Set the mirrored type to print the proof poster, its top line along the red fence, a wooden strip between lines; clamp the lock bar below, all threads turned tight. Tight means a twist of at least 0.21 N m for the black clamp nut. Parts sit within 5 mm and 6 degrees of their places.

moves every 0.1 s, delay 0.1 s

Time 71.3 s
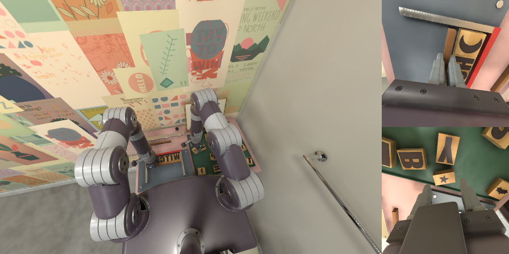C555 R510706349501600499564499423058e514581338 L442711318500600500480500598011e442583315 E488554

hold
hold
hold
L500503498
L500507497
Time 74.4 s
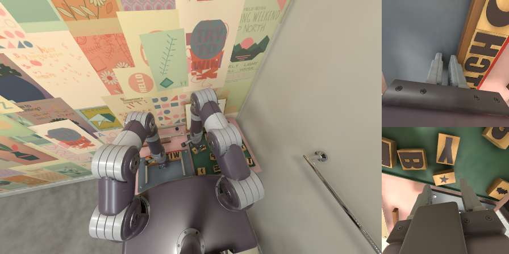C555 R510707349500600499564499423058e514581337 L457718322500600499480501598016e455590318 E488554

R500507500 L501499495
R500515500 L502497489
R500519500 L502486489
R500519500 L499474493
R500516499 L485468498
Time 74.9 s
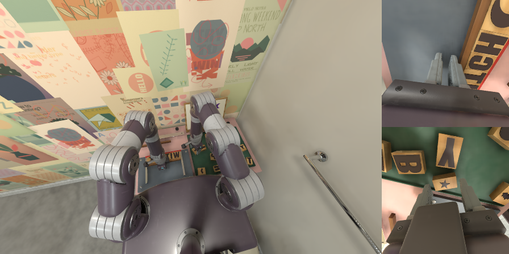C555 R510714349501600499564499423058e513588339 L457712318500600500480500598017e456585315 E488554

R500512499 L467469503
R500506499e500506500 L451480509e455482499
R499502499501500500460 L441492513
R499500500501500500460 L437498515
R500498499500500500460 L437499516
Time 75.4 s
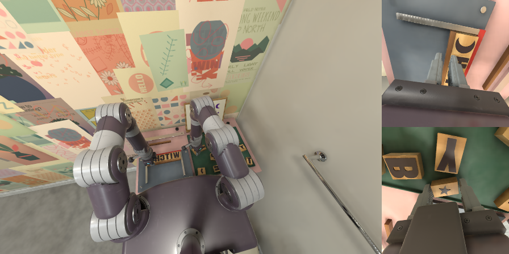C555 R510718349500600500564499423049e513592340 L436705323500600500480500598017e439577315 E488554

R501488499500500500490 L437498517
R499477499500499500490 L436498517
R490473494500490500490 L435498516
R479475488500478500500 L435499514
R471484485500470500500 L436499515
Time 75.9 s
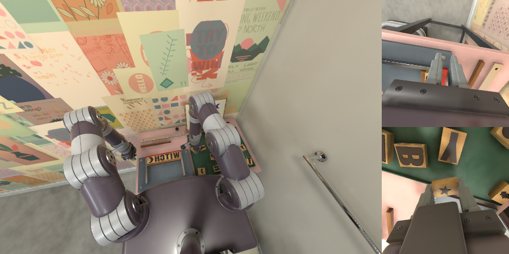C555 R507710348500600500571500430049e512585337 L403704332501600500480500598017e415580311 E488554

R467494483500467500500 L438499514
R466500482500466500500 L450499511
R466500481499466500500 L465499508
R467500481499465500500 L482499504
R467500482500465501500
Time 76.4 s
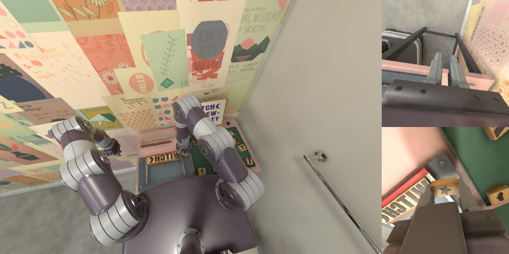C555 R488707339501600500599499490049e496582326 L378705338501600500480500598017e402589307 E488554

R467500482500466501500 L500498499
R467499481500466501500
R466499482500465501500
R466499482500465500500
R466499483500466500500
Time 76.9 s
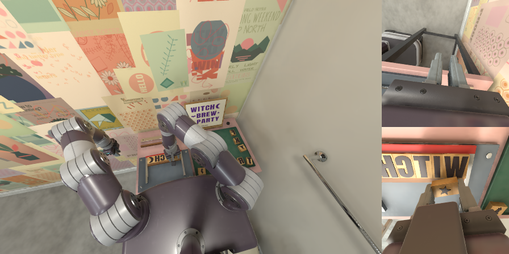C555 R470707330501600501586499551049e484583316 L377704338500600500480500598017e401589307 E488554

R466500482500466500500
R467500482499466501500
R467499482499466501500
R467499483500466501500
R466499483500465501500
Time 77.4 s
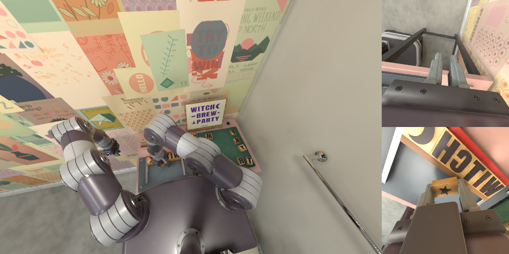C555 R452707321501600501540499592049e476586306 L377704339500600500480500598017e401589307 E488554

R466499482500465501500
R467499483500466501500
R472499485500471500500
R478499488500477500500
R487499493500487501500
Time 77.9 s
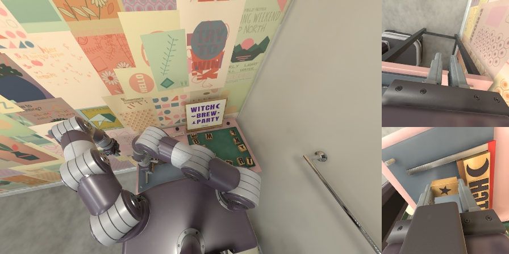C555 R436707314501600500488500599049e471591299 L377704339500600500480500598017e402589307 E488554

R496499497500495501500
hold
R502499499
hold
hold
hold
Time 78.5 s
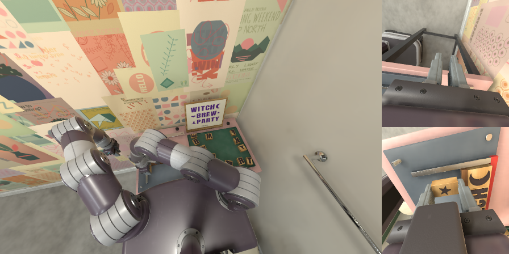C555 R434707313500600500480500598049e470592297 L377704339500600500480500598017e402589307 E488554

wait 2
R502504499
R502510498
R501516498
R501518499
R499515499
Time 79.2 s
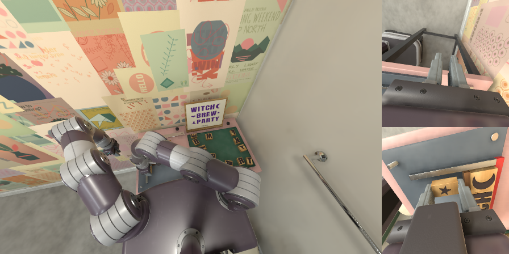C555 R434713313500600500480500598049e469598297 L377704339500600500480500598017e402589307 E488554

R498509499
hold
R500500499
hold
R501499499
R501499499500499500510
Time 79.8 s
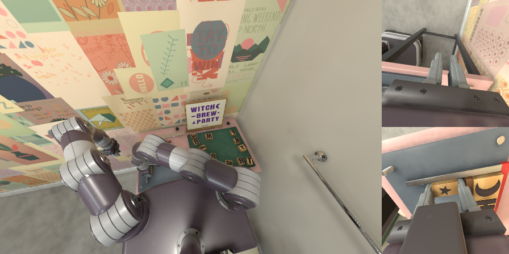C555 R433716313500600500480500598049e469601297 L377704339500600500480500598017e402589307 E488554

R501499499500499500506
hold
hold
R501497499
R501486499
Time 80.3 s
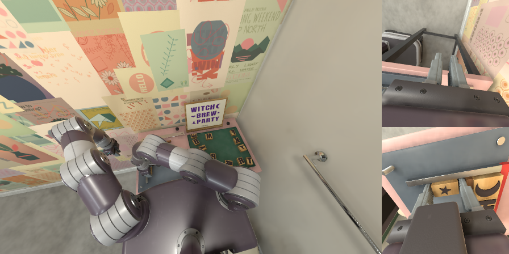C555 R433716312500600500479500598055e469601297 L377704339500600500480500598017e402589307 E488554

R505475502
R521476513500501500500
R539484525500501500503
R550492532500501500500
R554497535
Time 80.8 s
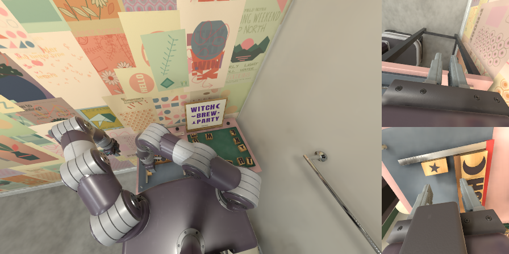C555 R444707320499600500480499598058e473590302 L377704339501600500480500598017e402589308 E488554

R556499535500501499500
R556499535500501499500
R555499535
R556499535501501499500
R556500535501502499500
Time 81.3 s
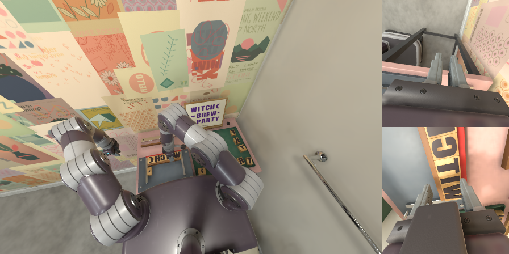C555 R472707338499600500482500598058e487584319 L377704339500600500480500598017e401589307 E488554

R556500535
R556499536500501499500
R556499536
R556500535501501499500
R556500535501502500500
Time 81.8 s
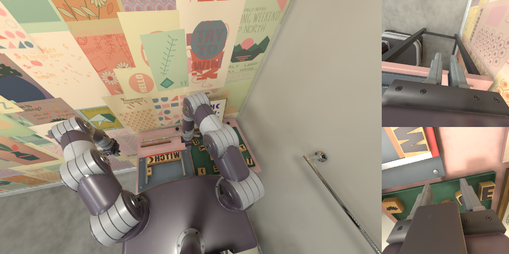C555 R500707356499600500484500599058e508584334 L377704338500600500480500598017e401589307 E488554

R556499535
R556499536
R555500536501501499500
R553500533
R542499526
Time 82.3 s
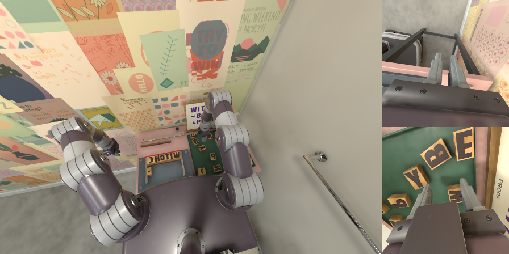C555 R529707374499600500486500599058e530587343 L377704338500600500480500598017e401589307 E488554

R529499518500501499500
R515499509
R506499503
hold
hold
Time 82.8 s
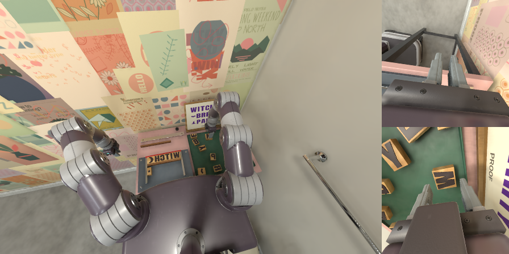C555 R539707381500600500487500599058e540590345 L377704338500600500480500598017e401589307 E488554

hold
hold
R501508499
R501517498501499500500
R501522498
R501521499
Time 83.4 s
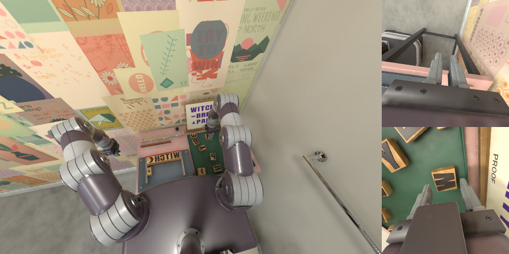C555 R539712381500600500486500599058e540595346 L377704338500600500480500598017e401589307 E488554

R501518499500500500500
R501514499
R500507499
R500502499501500500460
R500499499501500500460
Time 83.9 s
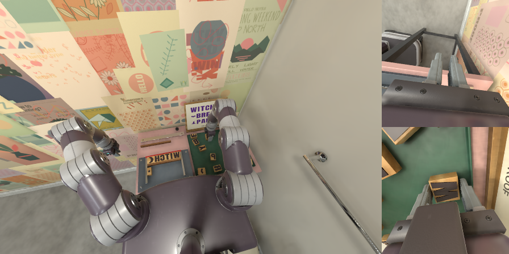C555 R539719381500600500486500599058e539601346 L377704338500600500480500598017e401589307 E488554

R501499499500500500460
R501499499500500500490
R501499499500500500490
R500499499500500500490
hold
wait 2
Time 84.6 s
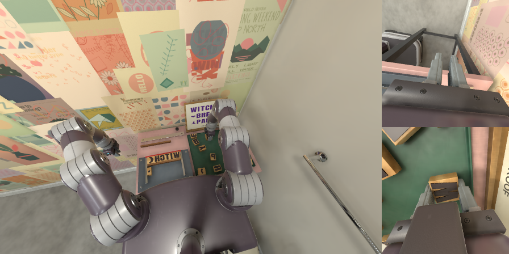C555 R539719381500600500486500599049e539601346 L377704338500600500480500598017e401589307 E488554

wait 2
R501485499
R499472498500502500500
R488468490500512500500
R475474481500523500500
R466484475499531500500
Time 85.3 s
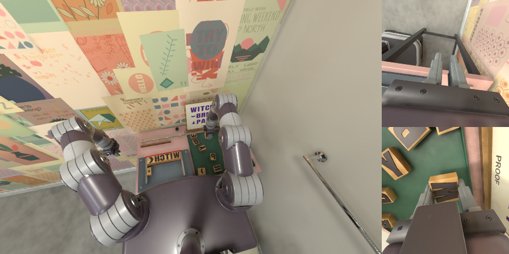C555 R536709378500600501498499600049e538592345 L377704338500600500480500598017e400589307 E488554

R462493472499535501500
R460499471499537501500
R460500471500537501500
R461499471500537501500
R461499470499537501500
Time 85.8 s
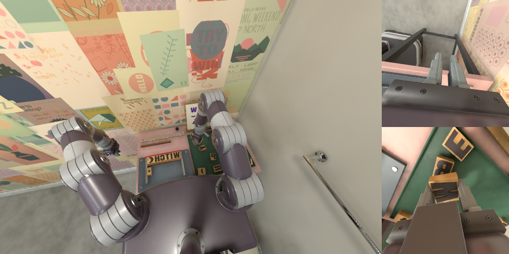C555 R514707363501600501564499577049e520584339 L377704338500600500480500598017e401589307 E488554

R460499470499537501500
R460500470500537501500
R461500470500537501500
R461499471499537501500
R461499471499537501500
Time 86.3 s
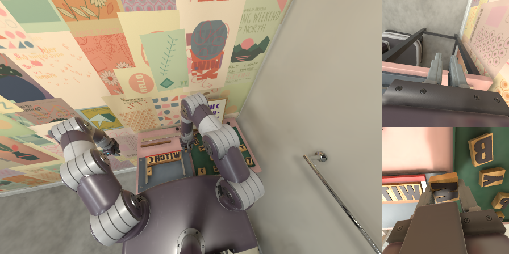C555 R495707350501600501596499527049e506583332 L377704338500600500480500598017e401589307 E488554

R460499471500537501500
R460500470500537501500
R461500470500537501500
R461500470499537501500
R461499471499537501500
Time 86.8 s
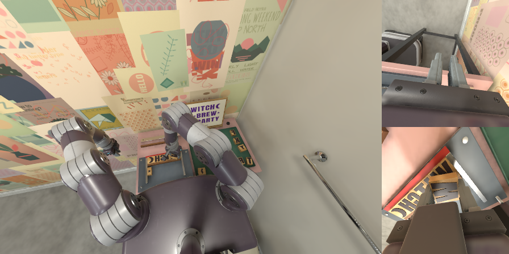C555 R474707335501600501592499461049e490583320 L377704338500600500480500598017e401589307 E488554

R460499471500537501500
R460499471500537501500
R460499470500537501500
R462499471500536501500
R467499475500531501500
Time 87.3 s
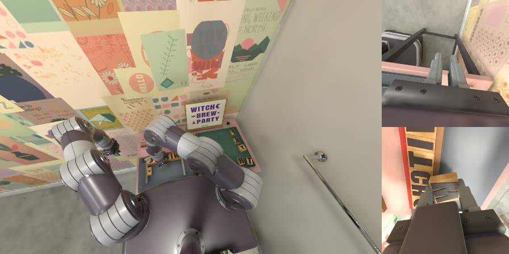C555 R451707319501600500541500409049e476587304 L377704339500600500480500598017e402589307 E488554

R475500481499524501500
R487500489499513501500
hold
R500498499500501500500
hold
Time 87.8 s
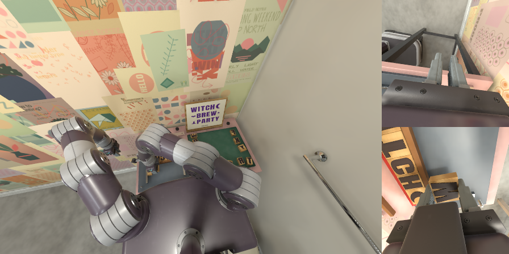C555 R444707315500600499520499402049e473588300 L377704339500600500480500598017e402589307 E488554

hold
R501508499
R500516499
R501520499
R500519499
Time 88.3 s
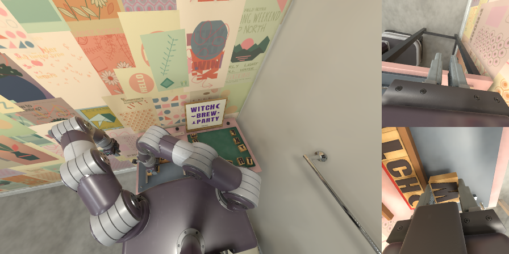C555 R443711315501600499520499402049e472592300 L377704339500600500480500598017e402589307 E488554

R499515499
R498509498
R498503498
hold
hold
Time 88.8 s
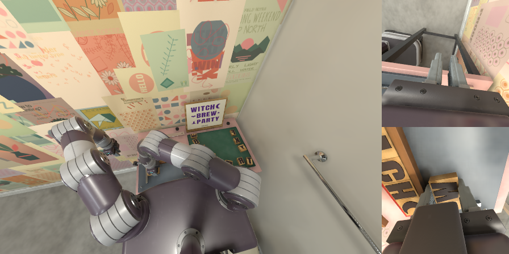C555 R442717314501600499520499402049e471599300 L377704339500600500480500598017e402589307 E488554

R501499500500499501510
R501499500500499501506
R501499499500500500500
hold
R501497499
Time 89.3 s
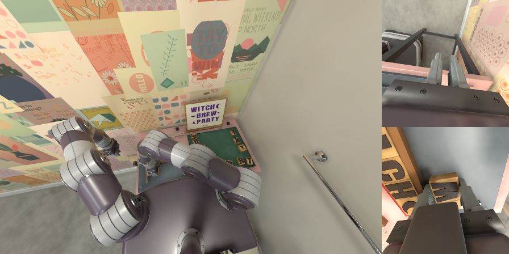C555 R442717314500600499521499402055e471599300 L377704339500600500480500598017e402589307 E488554

R501487500
R504476502500499500500
R515474514500491500500
R528479527500482500500
R539488538500476500500
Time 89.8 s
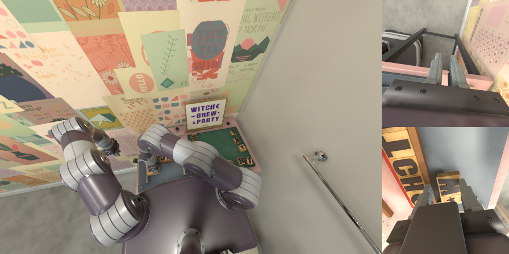C555 R448708320500600500533500406055e476589305 L377704339501600500480500598017e402589308 E488554

R544496543500472500503
R545500545500471499500
R546500545501471499500
R546499545501471499500
R546499545501470500500
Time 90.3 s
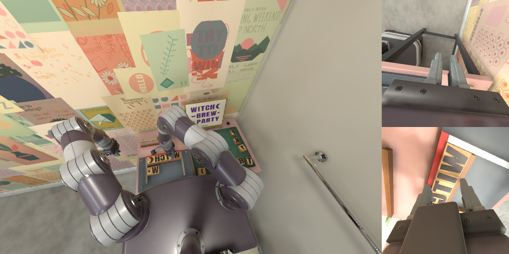C555 R468707341500600499572500430058e487586318 L377704338500600500480500598017e401589307 E488554

R546500546501470500500
R546500546501471499500
R546500546500471499500
R546500546500471499500
R545499545501471499500
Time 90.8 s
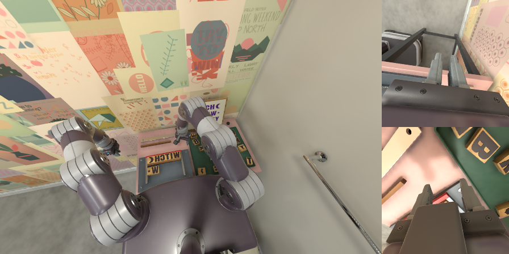C555 R491707365500600499597500477058e505588333 L377704338500600500480500598017e401589307 E488554

R543499542501472500500
R535500533501478500500
R525500523501485499500
R513499511501492499500
R505499504
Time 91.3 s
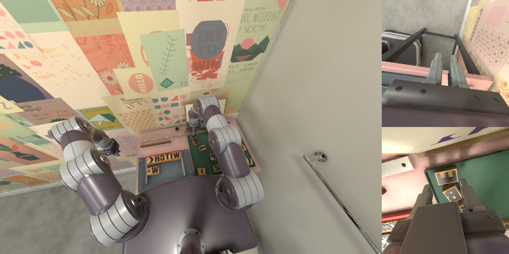C555 R508707382500600499599500516058e519594341 L377704338500600500480500598017e401589307 E488554

hold
hold
R501507499
R501515499
R501519500
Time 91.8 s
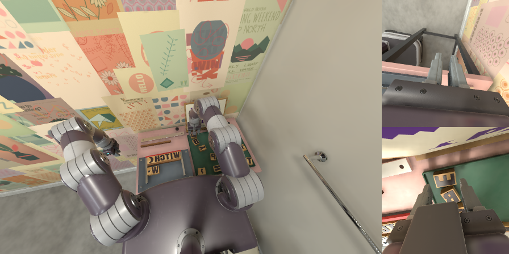C555 R509710382501600500599499517058e520597342 L377704338500600500480500598017e401589307 E488554

R502519500
R502517499
R501513498
R501507498
R501502499501500500460
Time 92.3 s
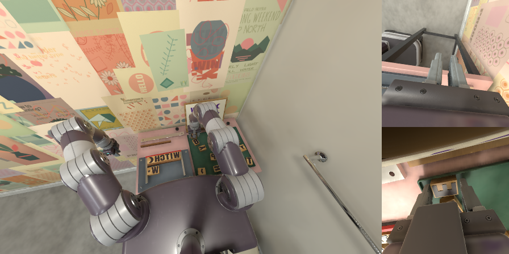C555 R509718382501600500599499517058e520604343 L377704338500600500480500598017e401589307 E488554

R501499500500500500460
R501499499500500500460
R501499499500500500490
R501499499500500500490
R501499499500500500490
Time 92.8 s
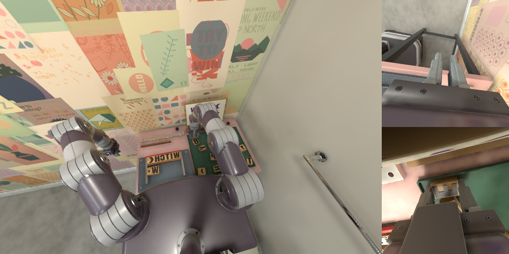C555 R509718382501600500599499517049e520605343 L377704338500600500480500598017e401589307 E488554

R501499499
hold
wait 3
R501486499
R498473496500498501500
R487470483500488501500
